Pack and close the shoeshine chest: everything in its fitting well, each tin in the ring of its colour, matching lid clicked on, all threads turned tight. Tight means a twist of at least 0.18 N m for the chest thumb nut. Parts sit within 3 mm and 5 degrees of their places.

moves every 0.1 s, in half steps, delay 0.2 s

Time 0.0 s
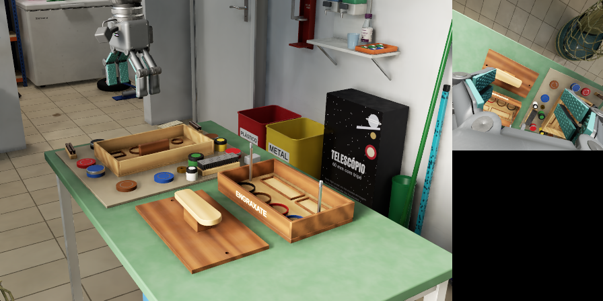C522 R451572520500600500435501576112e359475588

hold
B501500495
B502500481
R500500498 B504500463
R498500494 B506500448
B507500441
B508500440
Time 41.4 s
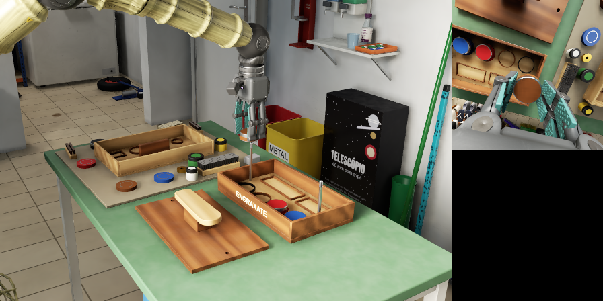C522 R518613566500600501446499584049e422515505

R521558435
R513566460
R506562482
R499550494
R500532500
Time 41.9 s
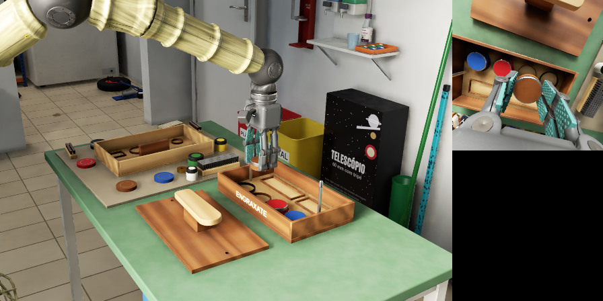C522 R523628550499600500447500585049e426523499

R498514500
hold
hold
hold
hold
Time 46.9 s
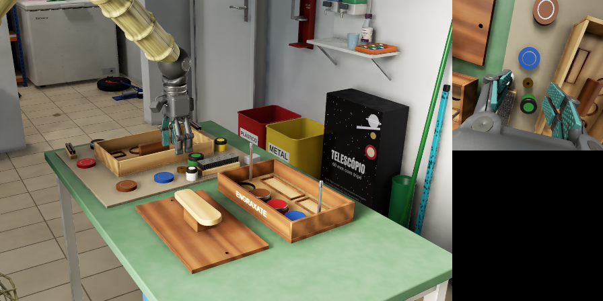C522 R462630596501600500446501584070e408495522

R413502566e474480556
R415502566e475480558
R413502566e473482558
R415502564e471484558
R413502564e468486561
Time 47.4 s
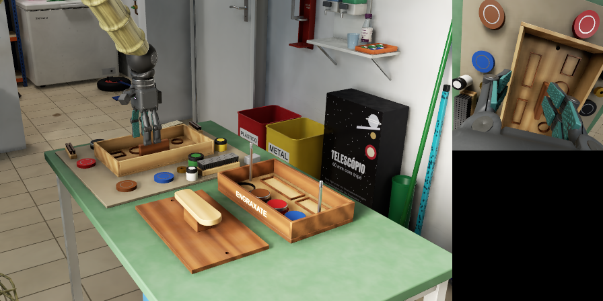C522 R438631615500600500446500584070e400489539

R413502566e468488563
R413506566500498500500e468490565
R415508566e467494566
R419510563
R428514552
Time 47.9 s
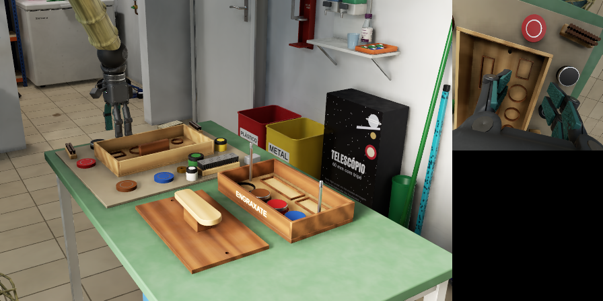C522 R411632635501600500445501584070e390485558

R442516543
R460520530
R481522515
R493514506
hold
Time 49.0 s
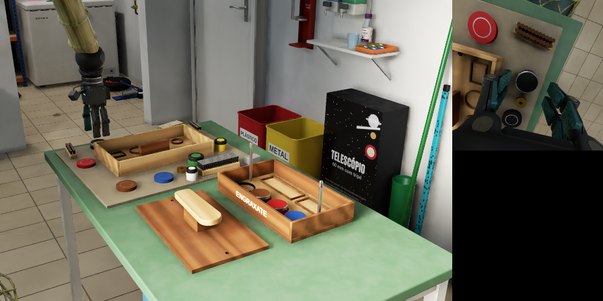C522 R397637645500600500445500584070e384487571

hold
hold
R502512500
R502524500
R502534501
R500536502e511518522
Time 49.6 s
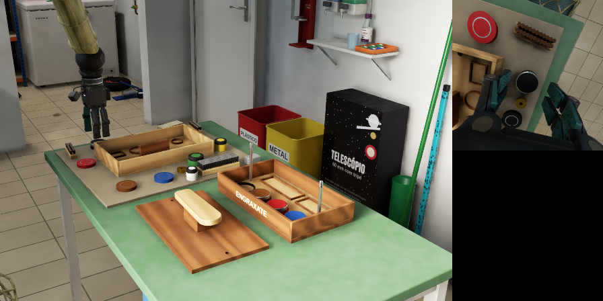C522 R397640645500600500445500584070e384488573

R500528500
R500518498
R500508500
hold
hold
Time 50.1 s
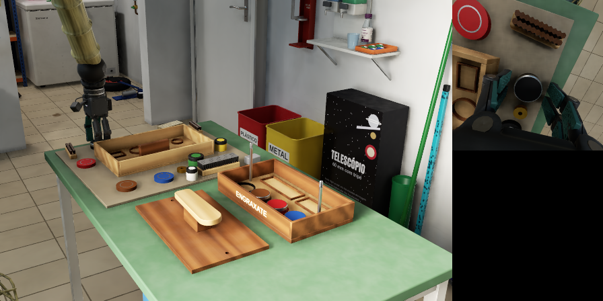C522 R398647645500600500445500584070e386491577

R500500500500500500474
hold
hold
hold
hold
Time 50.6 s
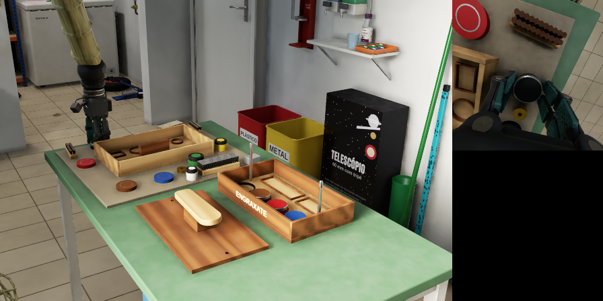C522 R398647645500600500445500584049e386491577

R498498500500500500492
hold
R500500500
hold
R500490500
R500474500
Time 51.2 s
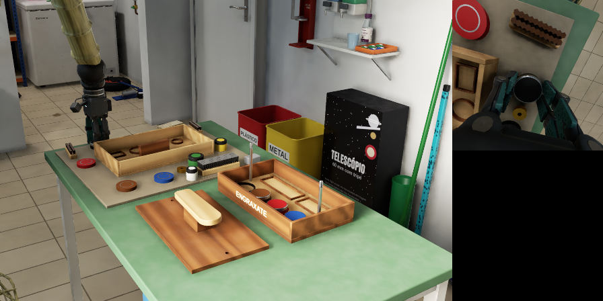C522 R398647645500600500445500584049e386491577

R505454495
R514436488
R534432477
R558440461e524484420
R576456449e535494415
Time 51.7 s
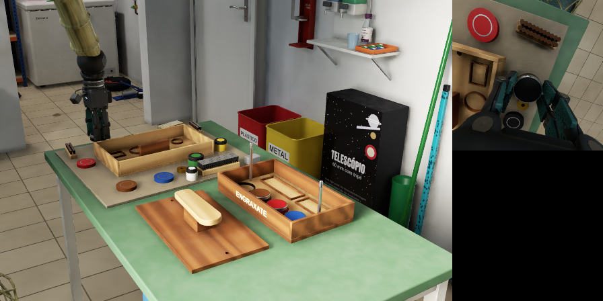C522 R400636644500600500445500584049e385485566

R583472443
R585482442500502500500
R587486442
R586492440e533514441
R587496442e533518443
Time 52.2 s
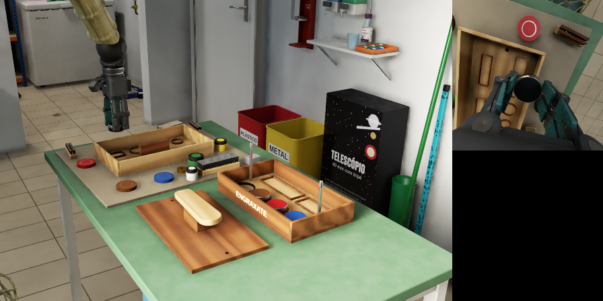C522 R421626629499600501446499584049e394486545

R587498442e532520447
R585500442e531520449
R585500442e529522452
R588500440e528524452
R586500440e526526455
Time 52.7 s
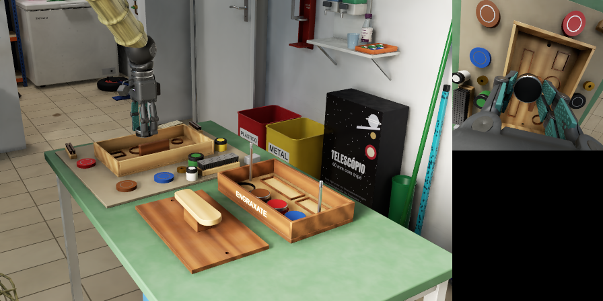C522 R445626612500600500446499584049e404492529

R587502442e527528457
R587504442500502500500e527530460
R587504442e526530463
R587502442e526532465
R587504442e527534467
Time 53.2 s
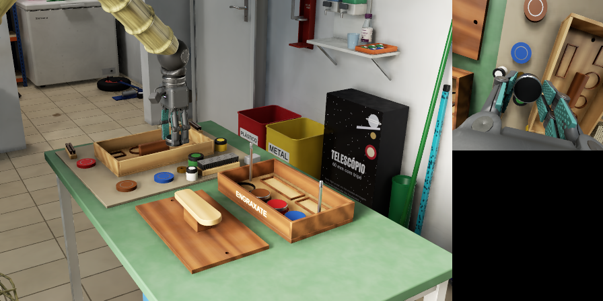C522 R470626596499600501447499585049e412500516

R587504442e525534469
R585504442e524536474
R585502442e525538475
R585504444e526540479
R578504448e525536484
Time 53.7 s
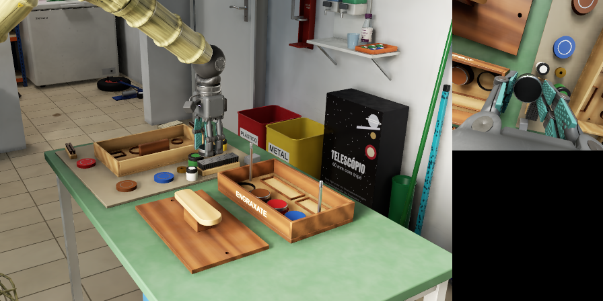C522 R494628579499600501447499585049e419510508

R567504455e522532489
R552502467e515526492
R534502477
R520500489
hold
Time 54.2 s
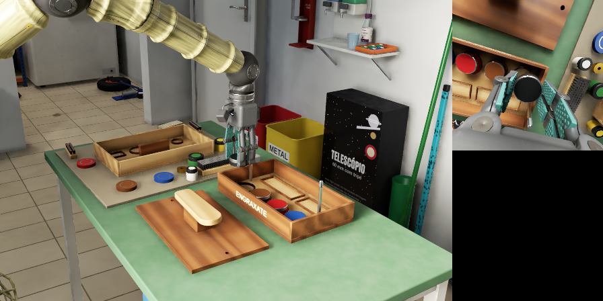C522 R512629566499600500447499585049e424519504

hold
R498498500
hold
hold
R499498502
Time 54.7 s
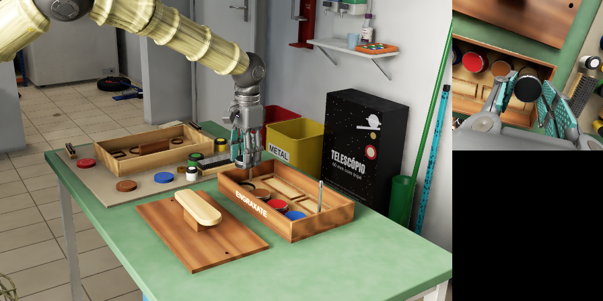C522 R514629565500600500447500585049e424519504

hold
hold
hold
R499514502
R499532502
R500552500
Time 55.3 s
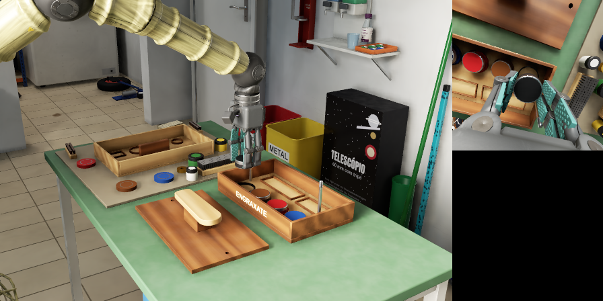C522 R514629566500600500447500585049e425519505

R500560500
R498554500
R498540500e513520501
R498526500e510516498
R498516500
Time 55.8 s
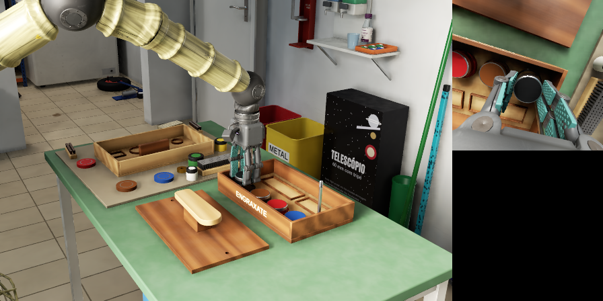C522 R514644566500600500447500585049e429525507

R499508502
hold
R500500500
hold
R500500500500500500510
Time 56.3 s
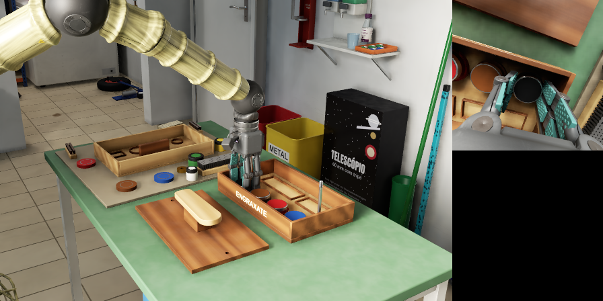C522 R514646566500600500447500585049e429526507

R500500500500500500507
hold
hold
hold
hold
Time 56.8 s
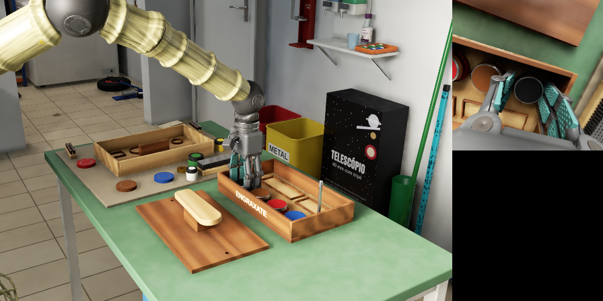C522 R514647566500600500447500585056e429527507

hold
R500498500
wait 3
R500484500
R500464500
R498446500
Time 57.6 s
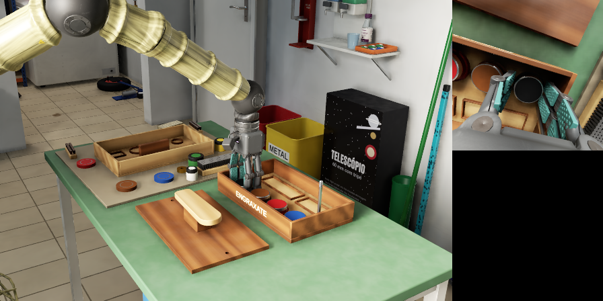C522 R514645566500600500447500585056e429526507

R494440501
R479452507
R458468514e479468489
R431484523e473462490
R412492529500500500518e470456495
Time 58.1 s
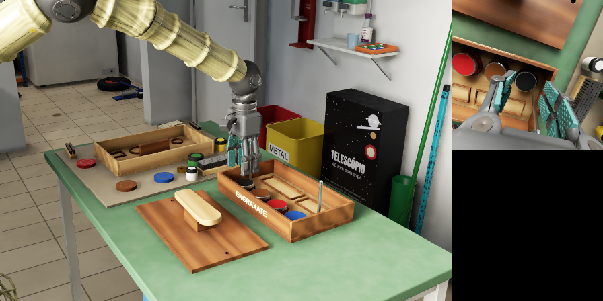C522 R509633567500600500447500585056e424518505

R401498534e467454502
R399502535e468456506
R399506533e471462509
R399508533499498502500e473462515
R399510535e474466519
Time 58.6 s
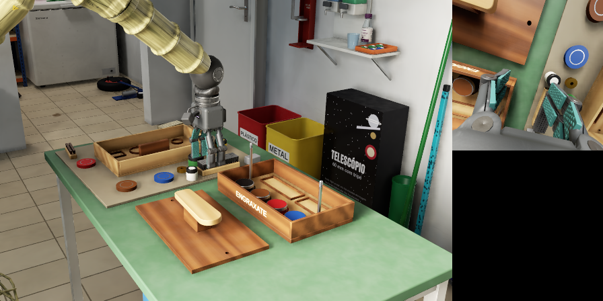C522 R480633577501600500447500585074e415505505

R405514533500498500500e477470522
R416522528
R435526522
R460528514
R483526506
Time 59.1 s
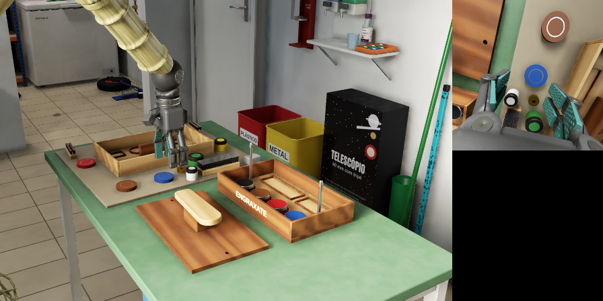C522 R460638584501600500446501584074e409497513

R494516501
hold
hold
R500498502
hold
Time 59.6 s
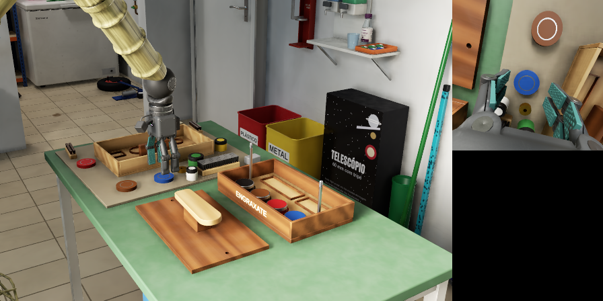C522 R457641585500600500446500584074e410498515

hold
R502500501
hold
R500500500
hold
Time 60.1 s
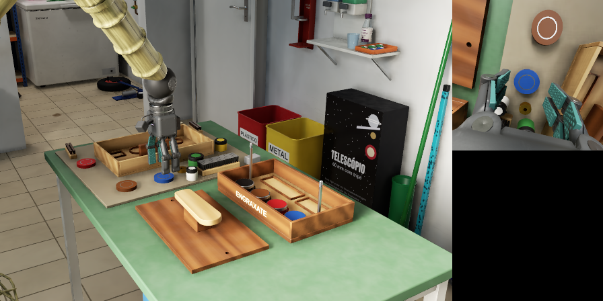C522 R458642585500600500446500584074e410498515

hold
R500510500
R500520498
R499528496
R499528496
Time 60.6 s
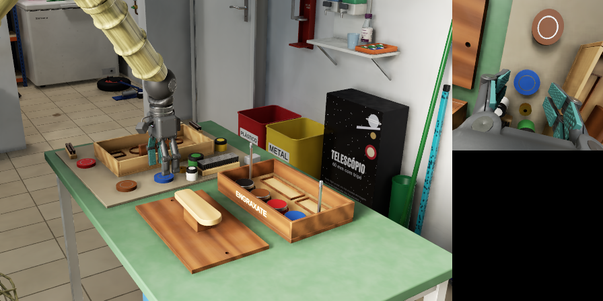C522 R458644585500600500446500584074e411499516

R500524498
R500514500e509510502
R498506500
R498502500
hold
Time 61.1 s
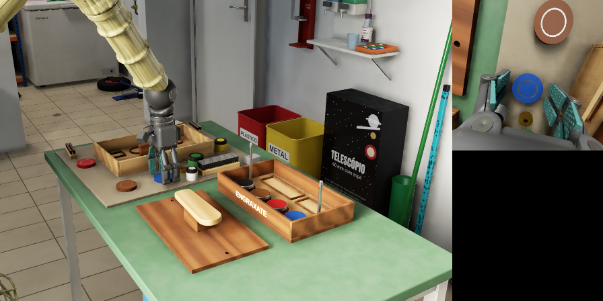C522 R457649584500600500446500584074e413502517

R500500500500500500460
R500500500500500500460
R500498500500500500460
R500498500500500500460
R500500500500500500490
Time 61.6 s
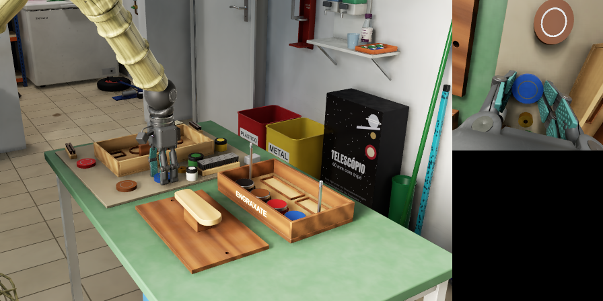C522 R457649584500600500446500584053e413502517

R498500500500500500490
R499500502500500500490
hold
hold
hold
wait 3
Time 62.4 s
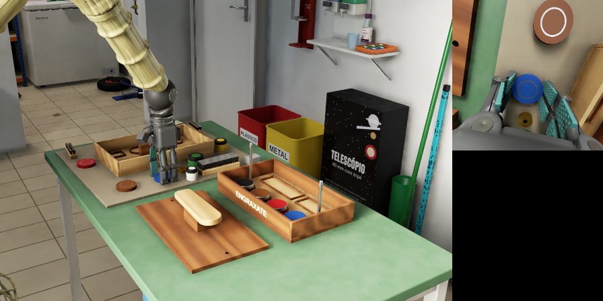C522 R457649584500600500446500584053e413502517

R500498498
hold
R498500499
R498500500
hold
R500496500
R500484500
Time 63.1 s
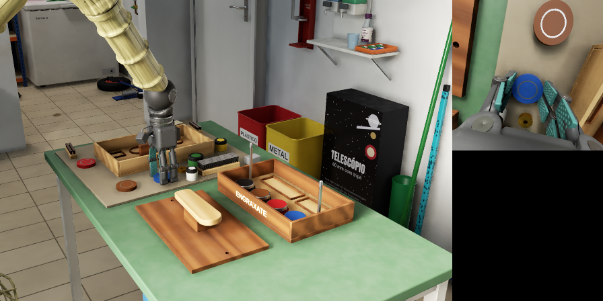C522 R457649584500600500446500584053e413502517

R502466500
R514446490
R529436476e481488449
R550442461e492502440
R570452448e498510441
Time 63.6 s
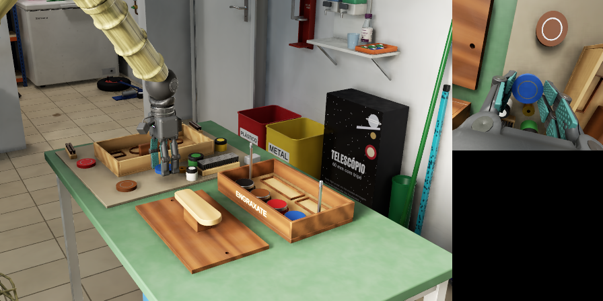C522 R460638582500600500446500584053e409498510

R579464442e504518448
R579472442e508522455
R580476439e511524462
R582478439e512526466
R580482441500502500500e514528472
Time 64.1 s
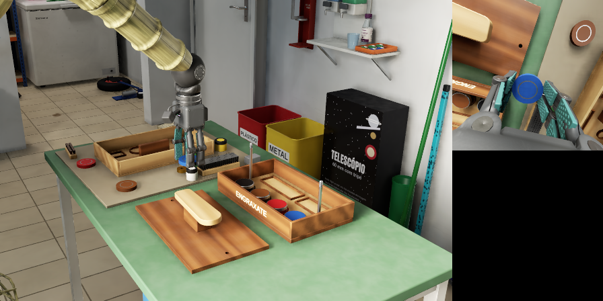C522 R484628564500600500446500584053e411503495

R582482441e517528475
R584482439e517530477
R582484439e519530483
R580486439e520532487
R582484441e521534493
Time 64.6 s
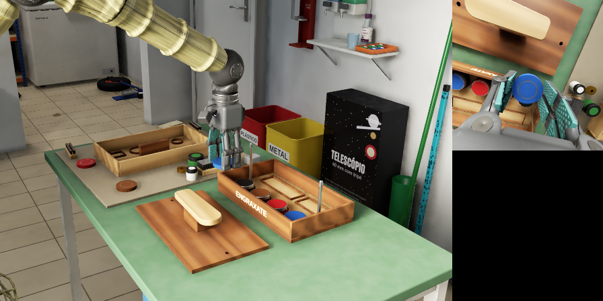C522 R504624548499600501447499585053e415512488

R580486441e524538496
R582484439e525538500
R582486439e528540506
R579488444e529542509
R569488452
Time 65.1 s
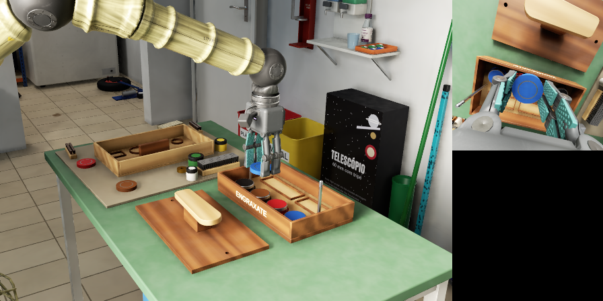C522 R527620531499600500447499585053e422523487

R556490460
R540492472
R527494483
R511496493
hold
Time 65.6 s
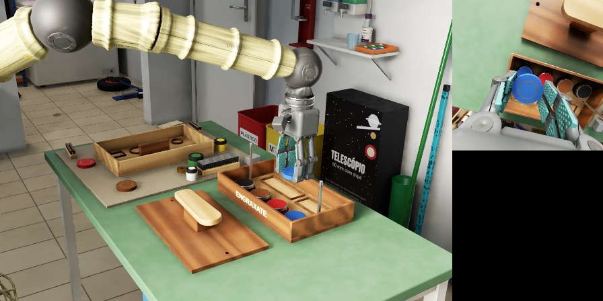C522 R541618520500600500447500585053e428532491

hold
hold
hold
hold
R500514500
R500536500
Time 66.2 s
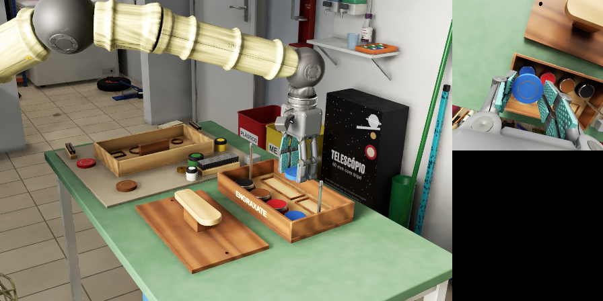C522 R542618520500600500447500585053e428532491

R500562500
R500578498
R500580498e515538492
R498574500
R498554500
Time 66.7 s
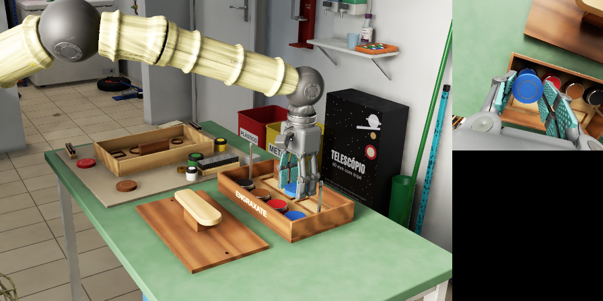C522 R542635520500600500447500585053e432539491

R498534500
R498522500
R498516500
R500514500
R498516500
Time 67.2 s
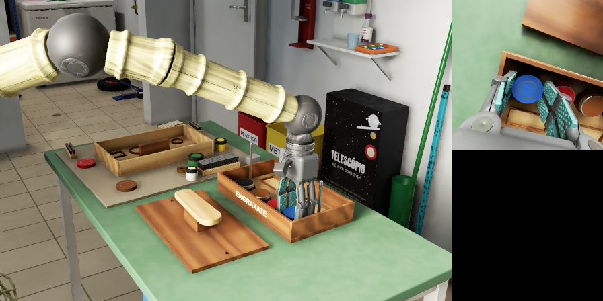C522 R542645519500600500447500585053e433543491

R498522500
R498528500
R498530500
hold
hold
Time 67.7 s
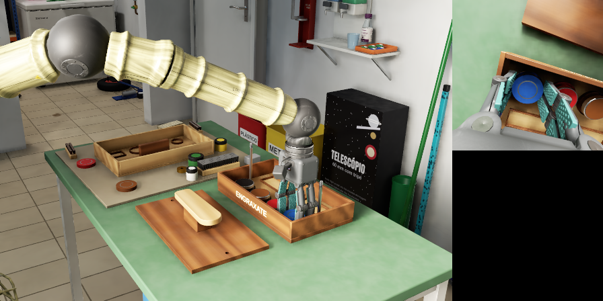C522 R542646519501600500447501585053e434544491

R500512500
R500502500500500502510
R500500500500500502507
hold
hold
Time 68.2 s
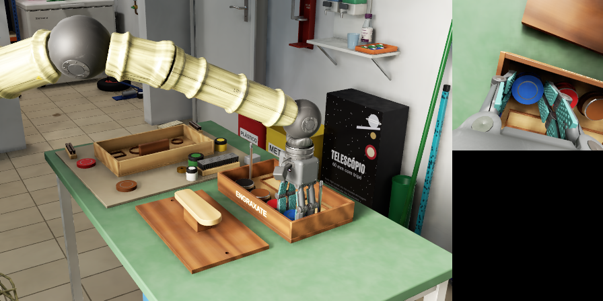C522 R542646520500600500447500585060e434544492

hold
R498498500
hold
R498498500
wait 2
R498480500
R498460500
R499436502
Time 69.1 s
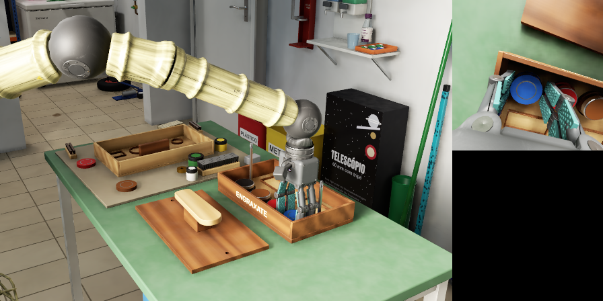C522 R542646520499600500447500585060e433543491

R494422510e484468494
R478420528500502500500
R460434547500504500500
R446450565500506500500
R436468577498508500504
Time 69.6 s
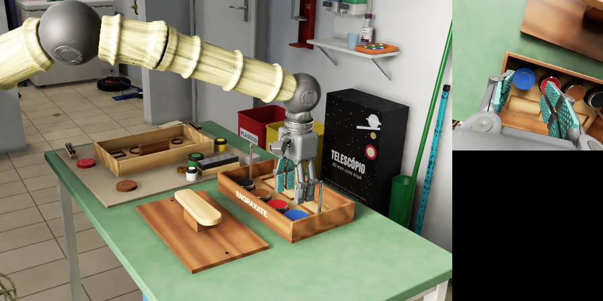C522 R537626525500600500448500586060e428531490

R431482580498510500500e475448516
R430490583500512500500e477454516
R430494583500516500500e479456524
R430494583500518502500
R430496585500518502500
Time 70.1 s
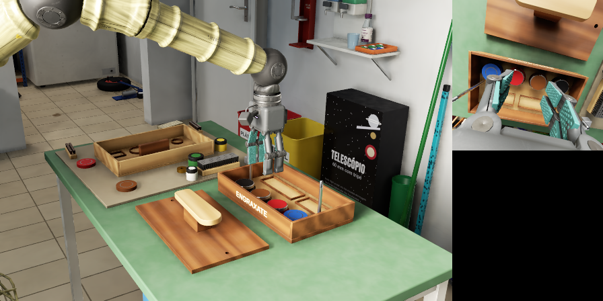C522 R521621545501600500456501590064e421517495

R430500585500518502500
R430502583500520500500e482464544
R431502582500520500500
R431502582502518500500
R431502582500518502500
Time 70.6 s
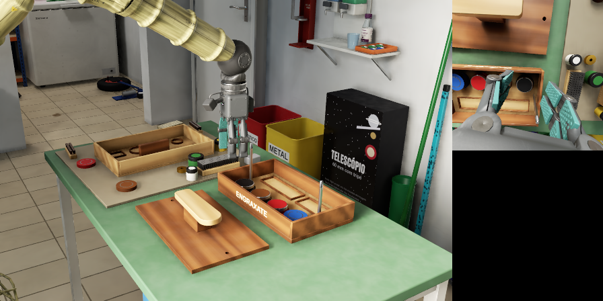C522 R500621570500600500475501597064e415506507

R431504582500520502500e481472558
R432504584500520500500e479472559
R431504582500520500500e478474561
R430504583500520500500
R430506583500518500500
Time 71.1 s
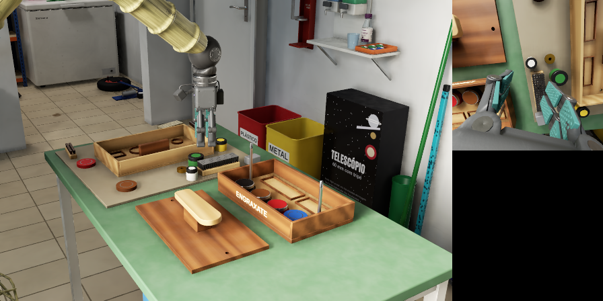C522 R483622591500600500491500600064e409497525

R431506582500518500500
R433506582502518501500e475484566
R431508582502520501500e474488564
R431508582500520500500e471488569
R431508582500518500500
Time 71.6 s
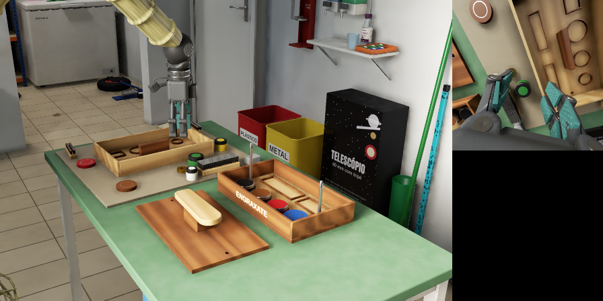C522 R464624613500600500510500600064e401491545

R431508582500518500500
R431510582500516500500
R431510582500514500500e467500568
R431512582502512500500
R433514580502510500500
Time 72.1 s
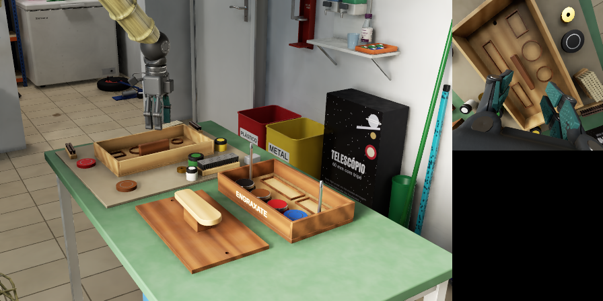C522 R443627639500600499528501596064e391490566

R434516578500508502500
R443518569
R455522554
R472522536502500500500
R484520518e500512516
